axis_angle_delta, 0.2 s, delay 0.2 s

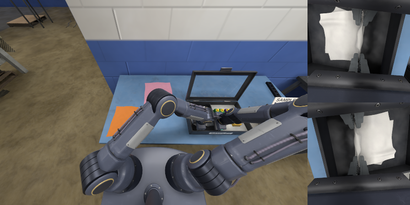R 355 -409 38, 21 16 -96, 98 -2 21, 5. L 356 -318 37, 20 -16 -97, -98 2 -21, 4. Base. Head 0 54. Camera 45 -3 744, 58 0 -81, 0 -100 0

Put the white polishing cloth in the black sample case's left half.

right position: 0.0 0.0 0.4; rotation: -0.94 0.35 -0.02 0.2; gripper: 1.8
left position: 0.0 0.0 0.5; gripper: 1.8
base: 0.0 0.0 0.0
head: -0.1 0.0
